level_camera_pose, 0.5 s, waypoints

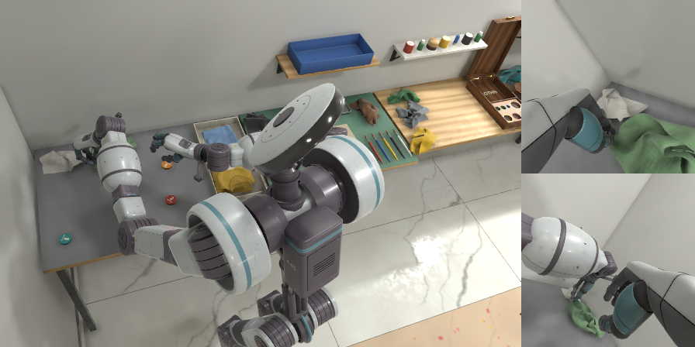R -241 1323 1103, -59 76 28, -69 -65 33, 30, tips 21 33 153, 30 83 154, 6 83 154. L -532 1460 1163, 0 100 -1, 100 0 -5, 0, tips 21 -49 154, 30 -64 155, 4 -58 153. Base. Camera 1531, 8 78 61, 99 -10 0
R440831526441576528431435533030t500500500i500500500m500500500 L367865541500600499600500495000t500500500i500500500m500500500 B500500500

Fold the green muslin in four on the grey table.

L369855542501600499600499495000t505467485i499525489m502507496
